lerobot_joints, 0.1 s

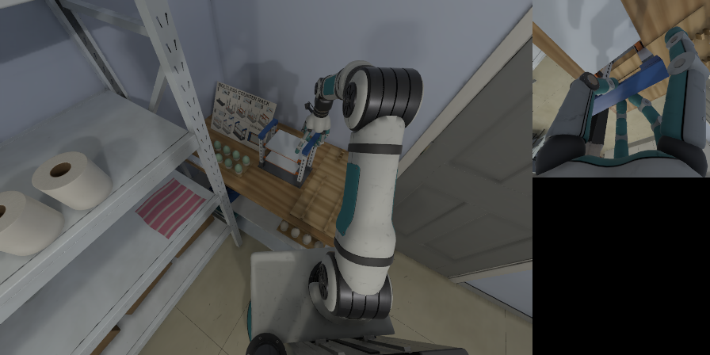R joints 7 37 87 0 56 120, 656 -70 291, -1 0 -100, -59 -81 1, 24, tips 0 -21 146, 90 -29 145, 11 17 145, -11 16 146, -96 -31 142. Torso joints 857. Base. Camera 15 182 952, 57 -3 -82, -6 -100 0
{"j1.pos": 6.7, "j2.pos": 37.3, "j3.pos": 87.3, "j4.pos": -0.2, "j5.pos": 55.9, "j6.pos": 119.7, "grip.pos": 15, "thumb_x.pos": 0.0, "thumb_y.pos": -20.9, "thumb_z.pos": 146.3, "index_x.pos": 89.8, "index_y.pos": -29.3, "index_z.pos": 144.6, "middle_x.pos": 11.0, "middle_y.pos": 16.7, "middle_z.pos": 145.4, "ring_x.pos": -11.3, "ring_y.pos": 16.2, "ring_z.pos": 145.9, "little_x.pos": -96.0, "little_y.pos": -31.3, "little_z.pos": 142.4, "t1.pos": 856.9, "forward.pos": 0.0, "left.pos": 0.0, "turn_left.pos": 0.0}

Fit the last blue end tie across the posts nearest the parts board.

{"j1.pos": 6.8, "j2.pos": 37.3, "j3.pos": 87.2, "j4.pos": -0.2, "j5.pos": 55.9, "j6.pos": 119.6, "grip.pos": 6, "thumb_x.pos": 0.0, "thumb_y.pos": 2.0, "thumb_z.pos": 132.4, "index_x.pos": 89.5, "index_y.pos": -29.3, "index_z.pos": 144.7, "middle_x.pos": 8.0, "middle_y.pos": -1.3, "middle_z.pos": 136.4, "ring_x.pos": -6.3, "ring_y.pos": -3.8, "ring_z.pos": 135.9, "little_x.pos": -95.5, "little_y.pos": -31.2, "little_z.pos": 142.7, "t1.pos": 856.9, "forward.pos": 0.0, "left.pos": -0.1, "turn_left.pos": 0.0}
